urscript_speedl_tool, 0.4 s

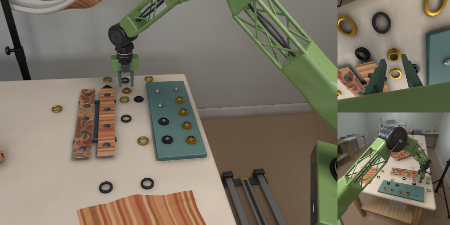R -154 755 1124, 0 100 0, 99 0 13, 38. Base. Camera 784, 2 62 78, 100 -4 0

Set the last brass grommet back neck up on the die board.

speedl(in_tool([-0.002, 0.001, 0.040, 0.00, 0.00, 0.00]), a=5)
rq_move(162)
set_base([0.000, 0.000, 0.000])
